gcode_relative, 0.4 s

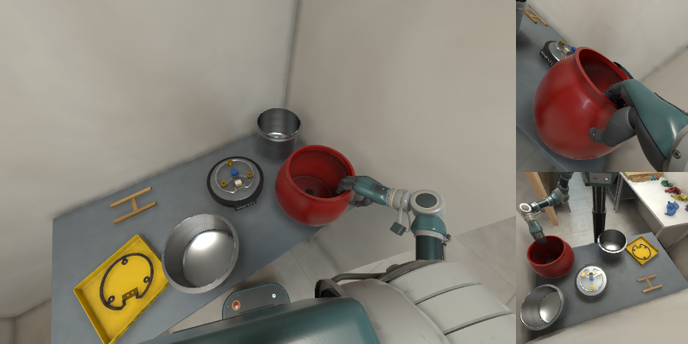R 357 -395 198, 28 19 -94, 77 54 34, 47, tips 16 17 124, 21 80 126, 4 79 125, -13 81 122, -28 85 110. Base. Head -12 56. Camera 120 -20 817, 55 -11 -83, -21 -98 0

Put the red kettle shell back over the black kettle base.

G91 G1 X0.7 Y0.0 Z-1.2 A0.0 B0.0 C0.0 S44.4
M100 (thumb) 0.1 7.2 -0.5
M100 (index) 0.0 -6.9 -0.2
M100 (middle) 0.0 -4.3 -0.3
M100 (ring) 0.0 -2.8 0.0
M100 (little) 0.6 -5.4 -0.5
